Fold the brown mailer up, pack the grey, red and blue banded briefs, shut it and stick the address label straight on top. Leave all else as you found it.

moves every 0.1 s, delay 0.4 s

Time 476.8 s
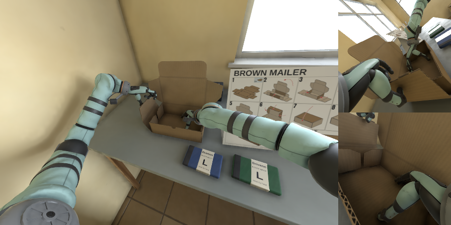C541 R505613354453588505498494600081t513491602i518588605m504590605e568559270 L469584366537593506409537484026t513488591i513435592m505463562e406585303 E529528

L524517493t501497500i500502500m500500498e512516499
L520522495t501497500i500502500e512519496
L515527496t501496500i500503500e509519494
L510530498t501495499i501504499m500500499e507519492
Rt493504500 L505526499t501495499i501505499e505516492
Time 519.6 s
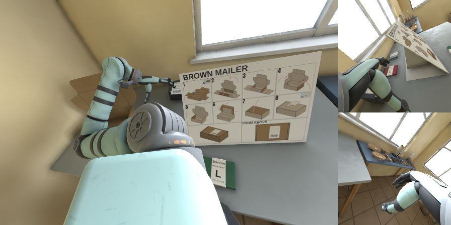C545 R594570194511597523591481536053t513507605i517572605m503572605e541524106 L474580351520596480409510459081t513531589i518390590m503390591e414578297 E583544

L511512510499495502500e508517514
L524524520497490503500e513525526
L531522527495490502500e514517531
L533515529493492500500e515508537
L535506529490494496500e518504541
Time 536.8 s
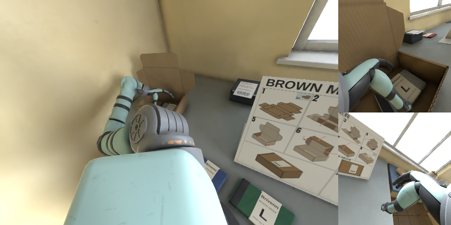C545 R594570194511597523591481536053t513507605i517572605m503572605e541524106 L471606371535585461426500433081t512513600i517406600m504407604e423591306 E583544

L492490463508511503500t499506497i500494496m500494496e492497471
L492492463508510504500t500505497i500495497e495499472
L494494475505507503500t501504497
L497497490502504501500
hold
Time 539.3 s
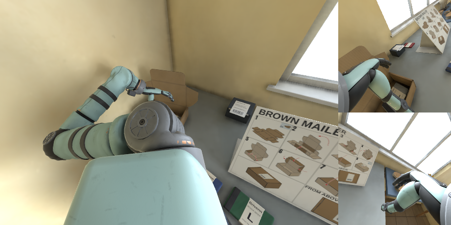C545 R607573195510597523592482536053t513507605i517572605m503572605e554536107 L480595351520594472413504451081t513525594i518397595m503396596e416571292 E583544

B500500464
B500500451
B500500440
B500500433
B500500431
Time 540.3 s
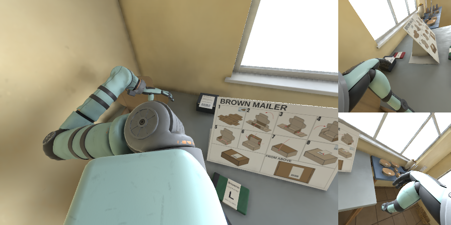C545 R607572195510597523592482536053t513507605i517572605m503572605e557535109 L480595351520594472413504451081t513525594i518397595m503396596e415571290 E583544

B500500484
hold
hold
L502500502t500501499i500499499m500499499 B500500500
Re500500500 L516505509501502500500t500502499m500498499e509520519
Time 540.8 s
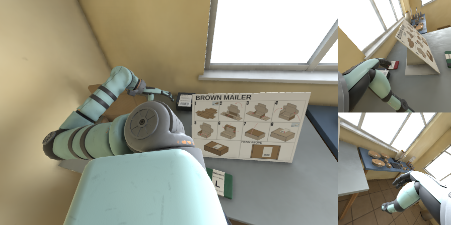C545 R607572195510597523592482536053t513507605i517572605m503572605e554535107 L480595351520594472413504451081t513525594i518397595m503396596e417571292 E583544

L530510517502503501500t500503498i500497498m500497498e520537536
L537511522502503501500e527542541
L537511523502503501500t500502498i500497498m500497498e527531539
L537512522502504501500i500498498m500498498e525519537
L537512520502504501500t500502498i500498498m500498498e524513534
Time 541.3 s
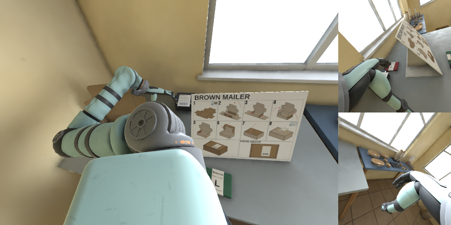C545 R607572195511597523592481536053t513507605i517572605m503572605e555535107 L487597355518594472411504454081t513527593i518395594m504394595e421579301 E583544

L536511520503503501500t500502498i500498498m500498498e525511532
L536511521503503501500t500502498i500498498m500498498e527511530
L536512521503503501500
L536512521504503501500t500501499
L536511521505503502500
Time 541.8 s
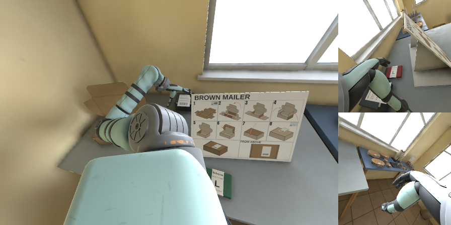C545 R607572195510597523592482536053t513507605i517572605m503572605e554535107 L505604366515595473409503460081t513529591i518392592m503391593e432589317 E583544

L536511521505502503500e533507523
L535511522506502502500
L535511522506502502500
L535511522506502503500
L533510520506502503500
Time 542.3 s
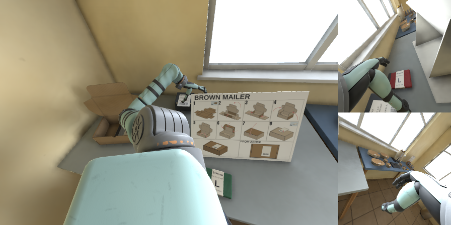C545 R607572195510597523592482536053t513507605i517572605m503572605e554535107 L525611379510597478406502465081t513531589i518390590m503390591e447593334 E583544

L520506511
L505501503
hold
hold
L499511498502504500500t500499501e505510495
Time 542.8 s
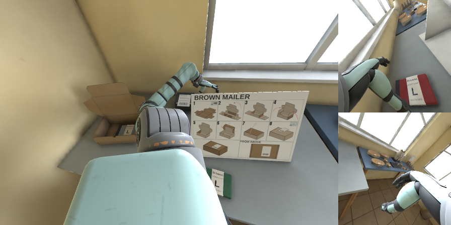C545 R607572195510597523592482536053t513507605i517572605m503572605e554535107 L543618391504599486405499469081t513531589i518390590m503390591e466595345 E583544

L500523498503508500500t500496503i500503502m500502501e508515492
L500526498503509501500t500498502i500502502m500502502e507514492
L500526498503508501500t500496503i500503502m500502501
L499528499503505500500t500487508i500509505m500505502
L499529499t500498502i500504503m500504503
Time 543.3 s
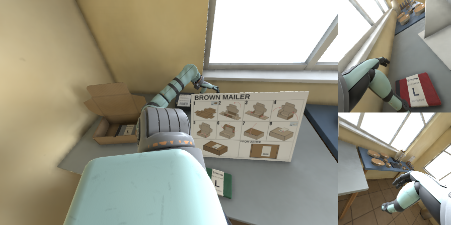C545 R607572195510597523592482536053t513507605i517572605m503572605e554535107 L544623392503599489403500475081t513530590i518391590m503390591e469598344 E583544

L499529499t500500501i500502503m500503504
L499527499t500503499i500500501m500503503
L499516499t500500501m500501500
Lt500493503i500507503m500504501
Lt500500499i501500500m500500501
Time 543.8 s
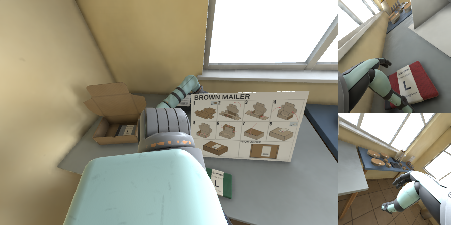C545 R607572195510597523592482536053t513507605i517572605m503572605e554535107 L544638391502600492401501483081t513523596i518397595m504395594e472604340 E583544

Lt500497501i500502501m500500501
Lt500503499i500499500m500500501
L500498500t500500501i500502502m500504503
L500497500t500500501i500503503m500505504
L499497500t500497502i500504503m500505503
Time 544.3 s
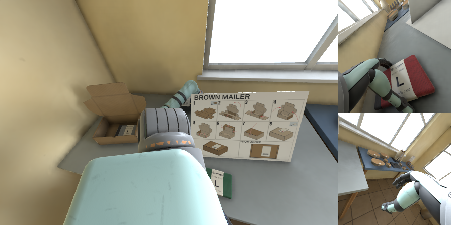C545 R607572195510597523592482536053t513507605i517572605m503572605e554535107 L544644391502600492401500483081t513522596i518400597m504397597e474607338 E583544

Lt500496502i500506503m500505503
L499497500500499500500t500496502i500506503m500505503
Lt500494503i500505503m500505503
Lt500491505i500504503m500506503
L499498499t500491504i500505502m500507502
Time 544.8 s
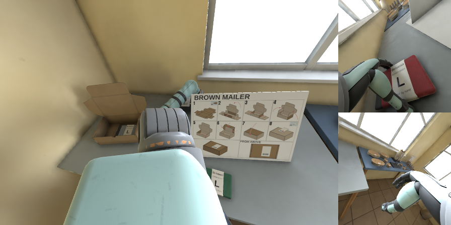C545 R607572195510597523592482536053t513507605i517572605m503572605e554535107 L544644392502600492401500483081t513520598i518404601m504403601e474607338 E583544

L499498499499500501500t500501500i500501501m500504501
L499498500t501491502i500507502m500503500
Lt500483504i500510503m500505501
Lt500476504i499513503m500507501
Lt500478504
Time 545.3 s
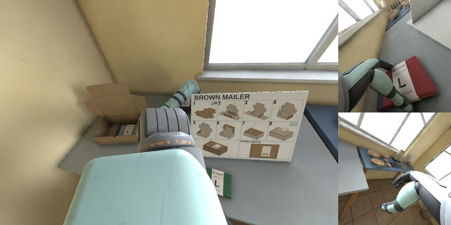C545 R607572195510597523592482536053t513507605i517572605m503572605e554535107 L544643392502600491402500482081t513516601i518409603m504407604e474606339 E583544

Li499512503
Lt500481503
Lm500505501
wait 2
L500487499
L500475499501500500500e497493505
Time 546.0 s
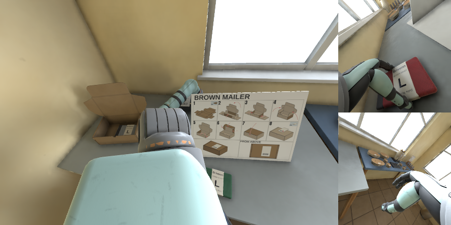C545 R607572195510597523592482536053t513507605i517572605m503572605e554535107 L544643392502600491402500482081t513510603i518412605m503410604e474606339 E583544

L500470499
L499471499
L499481499
hold
hold
hold
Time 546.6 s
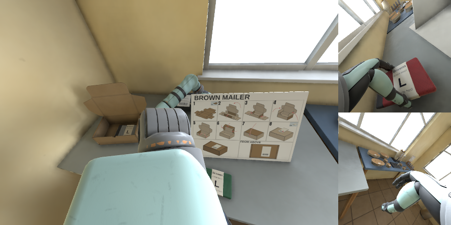C545 R607573195510597523592482536053t513507605i517572605m503572605e554535107 L544634392501600492402500482081t513509603i518412605m503410605e472604340 E583544

L495478496497499499500
L490459492494497499500
L483456488494496499500t499484502i499512503m501506501
L476461485494495498500e475484500
L468472481494494498500e469492490
L462483478495494499500e464496482
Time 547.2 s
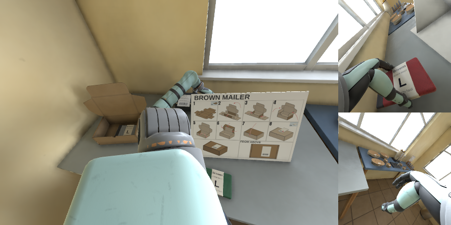C545 R607573195510597523592482536053t513507605i517572605m503572605e554535107 L543627391502599490402500481081t513509603i518412605m503410605e469600343 E583544

L459489477496493499500
L458491476497493499500
L458492476497493500500
L458493475497493500500e467498465
L458495475498493500500
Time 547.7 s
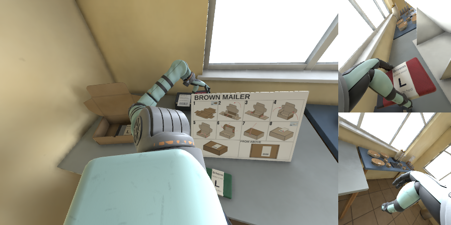C545 R607572195510597523592482536053t513507605i517572605m503572605e554535107 L529610382506598481404501471081t513509603i518412605m503410605e454592340 E583544

L458496475499492500500
L458497474500493501500
L458497474500493501500e478498452
L458497474500493501500e483498451
L458497474500493501500e486495450
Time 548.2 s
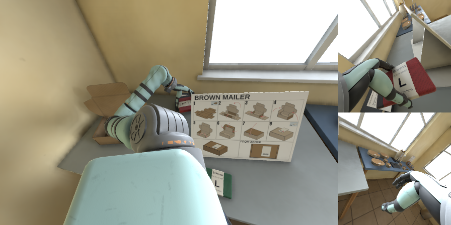C545 R607572195510597523592482536053t513507605i517572605m503572605e554535107 L508607369510597479409501458081t513509603i518412604m503410605e435592321 E583544

L458498474500493501500
L461498476500493501500
L476498485
hold
hold
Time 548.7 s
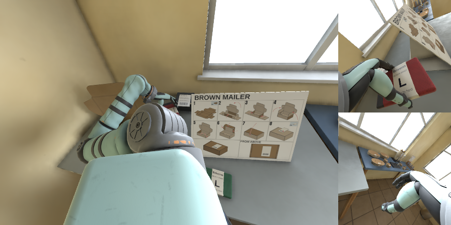C545 R607572195510597523592482536053t513507605i517572605m503572605e554535107 L485606354512598482416501446081t513509603i518412605m504410605e425590294 E583544

hold
hold
L499499500500499500500
hold
L500499500
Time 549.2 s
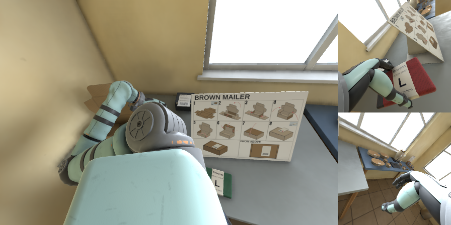C545 R607572195510597523592482536053t513507605i517572605m503572605e554535107 L475606348513598483420500441081t513509603i518412605m504410605e423588281 E583544

hold
hold
Lt499485502m501507501
L501498501
B500500501
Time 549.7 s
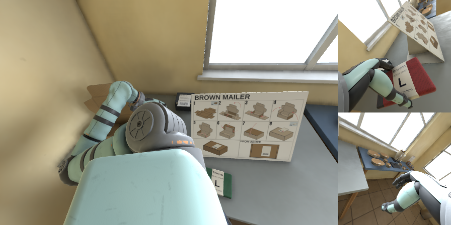C545 R607572195510597523592482536053t513507605i517572605m503572605e554535107 L475606348513598483420500440081t513509603i518412605m504410605e423588281 E583544

L502499500500501500500 B499500502
L503499500 B499500503
L503499501 B499499504
L504499501500501500500 B499499504
L506498501 B499500505
L507498501500501500500 B499500506
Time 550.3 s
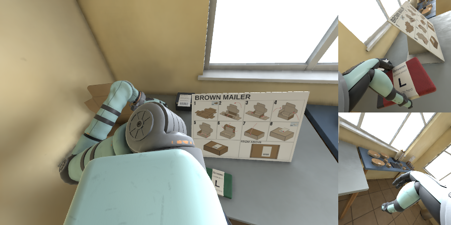C545 R607572195510597523592482536053t513507605i517572605m503572605e554535107 L476606348512598483420500441081t513509603i518412605m504410605e423588281 E583544

L507499502500501499500 B498499506
L507499502500502499500e503505507 B498499507
L508498501500502500500 B498499508
L509498502 B498499509
L510499502500502500500 B498499509
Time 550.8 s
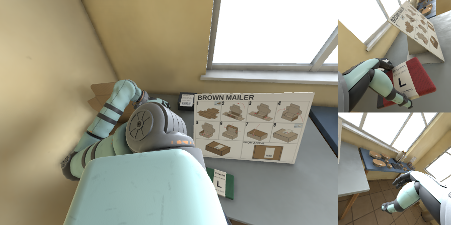C545 R607572195510597523592482536053t513507605i517572605m503572605e554535107 L479606349512598483419500442081t513509603i518412605m504410605e423588284 E583544

L511499502 B498499510
L512499502500502500500 B497498511
L512498502500503500500 B497498511
L513498501 B497499512
L514499501500502499500 B497499513
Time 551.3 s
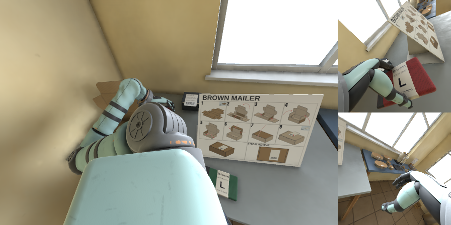C545 R607573195510597523592482536053t513507605i517572605m503572605e554535107 L485606350512598482417500445081t513509603i518412605m504410605e424590289 E583544

L515499502501503499500e505505512 B496498514
L515499502501503500500e506504515 B496498514
L516498501500503500500e505503516 B497498515
L517498501500503500500e506503517 B496498515
L517498501500503500500 B496498516
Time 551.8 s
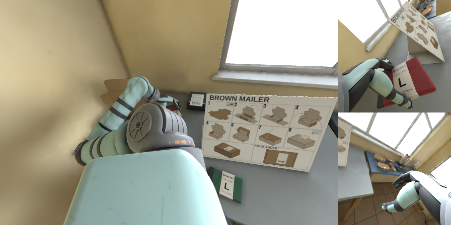C545 R607573195510597523592482536053t513507605i517572605m503572605e554535107 L492606351511598482414500449081t513509603i518412605m504410605e425590295 E583544

L518498501500504499500 B496498517
L519499501500504499500 B496498517
L519499500500503500500 B496498517
L520498500500503500500 B495498518
L521498500500504500500e511504519 B495498519
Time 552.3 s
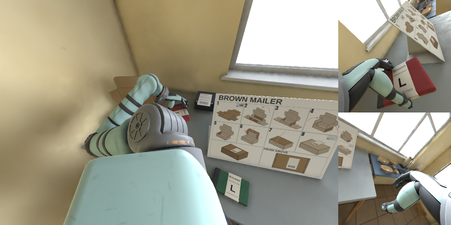C545 R607572195510597523592482536053t513507605i517572605m503572605e554535107 L501606352510598481411500454081t513509603i518412605m504410605e428592304 E583544

L520498499500504499500e513505518 B495498519
L521498499500504499500e512503518 B495497520
L522498499500504500500e513502520 B495497520
L523498498501504500500 B495497521
L523498497500504500500 B495498521
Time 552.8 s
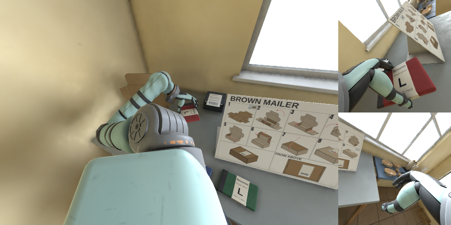C545 R607572195510597523592482536053t513507605i517572605m503572605e554535107 L514606352508598480408500461081t513509603i518412605m504410605e433593316 E583544

L523498497500504499500 B495498521
L523499498500504499500 B494497522
L523498497500504500500 B494497523
L523497495500505500500e520503517 B495497523
L524498495500505499500 B495497522
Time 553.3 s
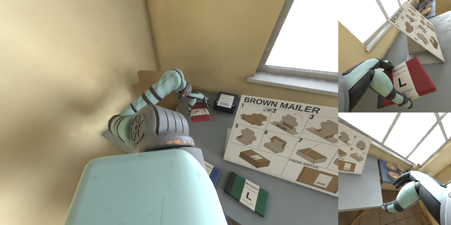C545 R607572195510597523592482536053t513507605i517572605m503572605e553535107 L525606352507598480405500468081t513509603i518412605m504410605e440593326 E583544

L526498495501504499500t499486502i500512503m500508501 B494497523
L525498494501504500500 B494497524
L524498494500505499500 B494497524
L524498493500505499500 B494497523
L525498493500505500500 B494497524
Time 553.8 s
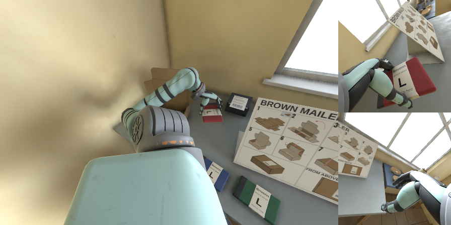C545 R607573195510597523592482536053t513507605i517572605m503572605e553535107 L539606350505598479403500477081t513509603i518412605m504410605e451594336 E583544

L525497492500505499500e526500512 B494497524
L525498491500504499500e526502510 B494497524
L525498491500504499500e526499510 B494497525
L525498491500505499500e526498510 B494497525
L525498490500505499500e527499508 B494497525
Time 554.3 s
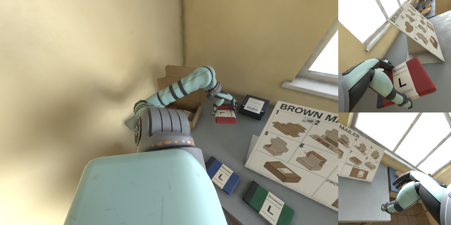C545 R607572195510597523592482536053t513507605i517572605m503572605e553535106 L554606347503598479401500486081t513509603i518412605m504410605e463592345 E583544

L525498489500505500500e527497508 B494497525
L524497489500505500500e527497507 B494497525
L524498488500505499500 B494497525
L524498488500505499500 B493497525
L524497488500505499500 B493497525
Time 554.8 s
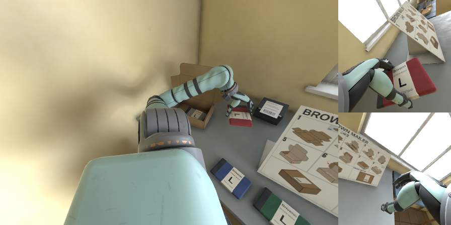C545 R607572195510597523592482536053t513507605i517572605m503572605e553535106 L568606342501598479400500495081t513509603i518412605m504410605e477592351 E583544

L523498487500505499500 B494497525
L523498486500505499500 B494497525
L524498486500504499500 B494497524
L523498486500504499500 B494497524
L522498485500505500500 B494497524
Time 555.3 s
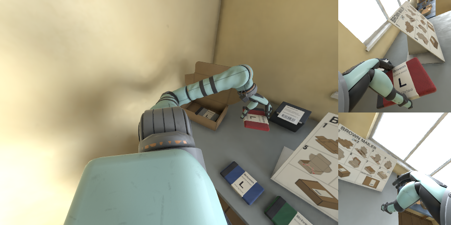C545 R606572195511597523592482536053t513507605i517572605m503572605e554535107 L584606335499598479400500506081t513509603i518412605m504410605e493590354 E583544

L521498485500505500500 B494497525
L521497485500505499500 B494497524
L521498485500505499500 B494497524
L520498484500504499500 B494497524
L520498484500504499500 B494497523
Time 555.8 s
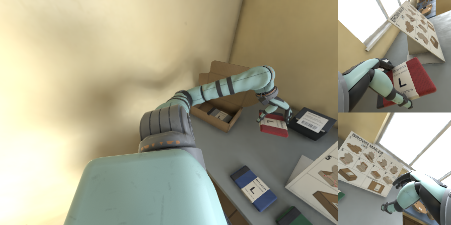C545 R606572195510597523592482536053t513507605i517572605m503572605e553535106 L595606329496598479401499514081t513509603i518412605m504410605e507589353 E583544

L520498484500505499500 B494497523
L519498484500504500500 B495497523
L518498484500504500500 B495497522
L518498483500504499500 B494497522
L517498484500504499500 B494498522
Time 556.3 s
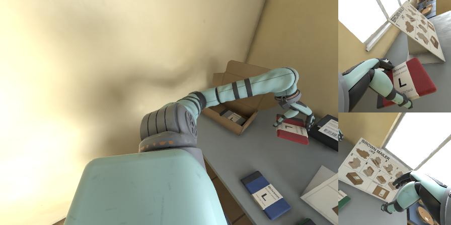C545 R606572195510597523592482536053t513507605i517572605m503572605e553535106 L608606321495598479403500523081t513509603i518412605m504410605e520590349 E583544

L515497484500504499500t500486502i498511503 B495498521
L515498484500504500500 B495497521
L516498484500504500500 B495497521
L515498483500504499500 B495498520
L514498484500504499500 B495498519
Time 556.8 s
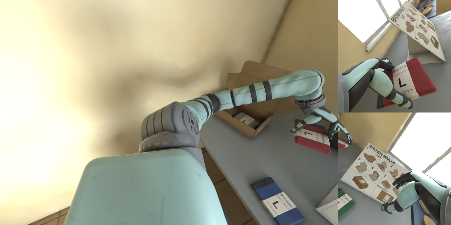C545 R606572195510597523592482536053t513507605i517572605m503572605e552535107 L618606312493598480405500531081t513509603i518412605m504410605e533589343 E583544

L513498485500504499500 B495497519
L512498485500503499500 B496497518
L511498484500503500500 B496498518
L512498484500504500500 B495498518
L511498486500504499500t498487502m501508501 B496498517
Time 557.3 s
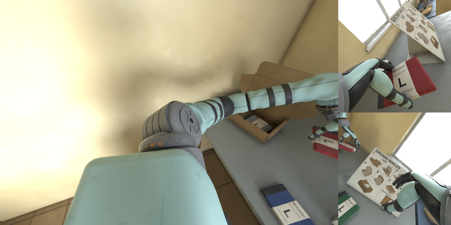C545 R606572195510597523592482536053t513507605i517572605m503572605e552535107 L627606303492598480408500539081t513509603i517412605m503410605e543588336 E583544

L509497487500503499500 B496498516
L510498486500503500500 B496498515
L509498486500503500500 B496498515
L508498487500502499500 B496498515
L508498488500502499500 B497499514
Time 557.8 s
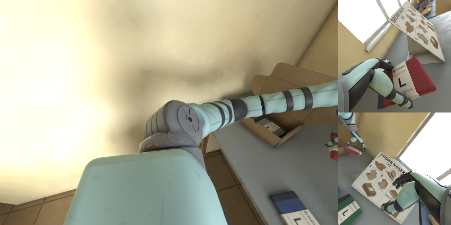C545 R606572195510597523592482536053t513507605i517572605m503572605e552535107 L634606295491598481411500545081t513509603i517412605m503410605e550586329 E583544

L508497489500503500500 B497499513
L507499489 B497498513
L506498489500502499500 B497498512
L505497489500502499500 B497499511
L505498491500502500500 B497499510
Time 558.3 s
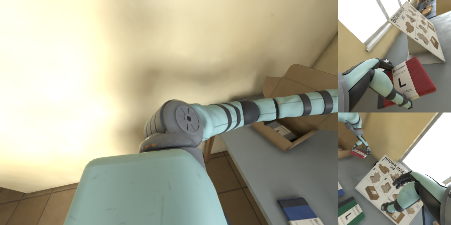C545 R606572195510597523592482536053t513507605i517572605m503572605e553535107 L640606287489598481414500551081t512510603i517412605m504410605e557583322 E583544

L504498492500502500500 B498499510
L504498491500502499500 B498499509
L504499493 B498499508
L503498493500501500500 B498499508
L502497494500502500500 B498499507
